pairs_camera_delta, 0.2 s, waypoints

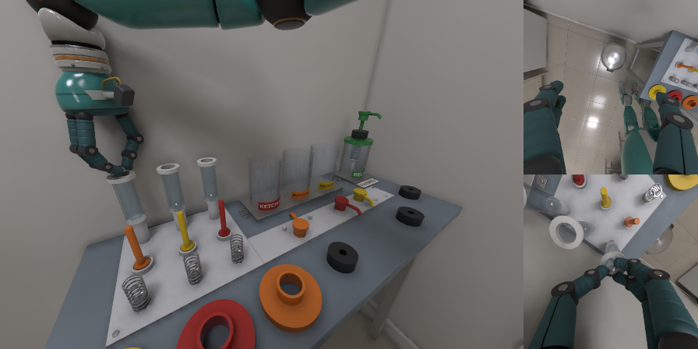R -264 -19 323, 0 92 40, -33 38 -86, 6, tips 0 -12 146, 12 12 147, -12 10 146. L -475 -60 -53, 0 91 41, 71 -28 64, 126, tips 0 75 145, 12 -74 147, -12 -74 147. Base. Head -45 24. Camera 293, 0 -91 -41

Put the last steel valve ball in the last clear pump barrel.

R: position x=+0 y=+1 z=+0 grip=-6 thumb thumb_x=+0 thumb_y=+3 thumb_z=-1 index index_x=+0 index_y=-4 index_z=-1 middle middle_x=+0 middle_y=-1 middle_z=-1 | L: position x=+0 y=+0 z=+0 | base forward=+0 left=+0 turn_left=+0.0 | head pan=+0.1 tilt=+0.1
